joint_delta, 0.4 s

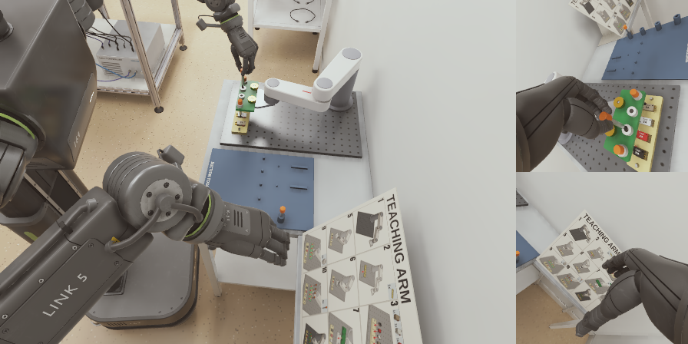R joints 138 81 -120 129 79 -74 50, 443 -301 355, 1 0 -100, 100 0 1, 81, tips 13 -10 103, 18 89 104, 3 90 105, -11 90 102, -24 88 86. L joints 102 83 -116 113 103 -42 -29, 451 315 183, 0 0 -100, -65 76 -1, 6, tips 12 -30 104, 20 -48 105, 5 -49 105, -9 -36 47, -18 -35 43. Torso joints 771. Base. Camera 439 -487 807, 5 57 -82, 100 -5 2

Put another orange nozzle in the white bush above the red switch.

Rt500500500 L486494496489505515486494t502490497i499507497m500503499r500500500l500500500 B500500500
